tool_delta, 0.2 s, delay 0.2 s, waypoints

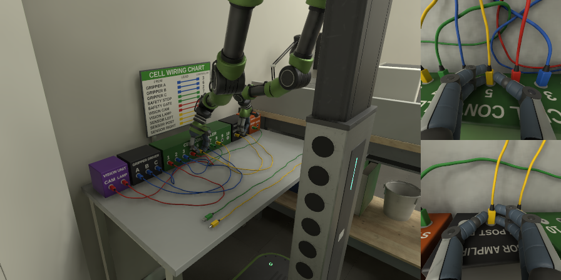R 180 548 1463, -10 99 -6, -58 -11 -80, 10, tips 0 -13 145, 12 15 147, -12 14 147. L -59 548 1218, 5 99 10, -79 10 -60, 10, tips 0 12 143, 12 -15 146, -12 -14 147. Base. Camera 1397, -1 38 93, 100 2 0

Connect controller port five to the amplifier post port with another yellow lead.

R511504485500499500514t500492501i500505500m500507500 L512497485500500500506t500503500i500497500m500497500 B500500500
